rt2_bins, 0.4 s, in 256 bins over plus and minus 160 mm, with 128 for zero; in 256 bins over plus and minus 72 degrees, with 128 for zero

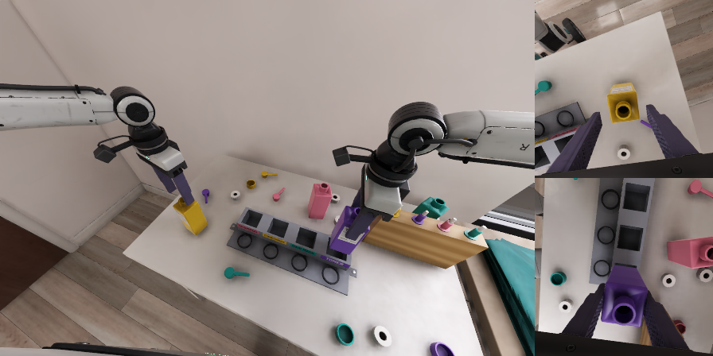R 403 -180 196, 0 0 -100, 96 -28 0, 55. L 463 295 185, 0 0 -100, 47 88 0, 72. Base. Camera 152 7 586, 71 7 -71, 10 -100 0

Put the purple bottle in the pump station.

0 129 127 116 128 128 128 154 128 128 128 128 128 128 112 128 128 128
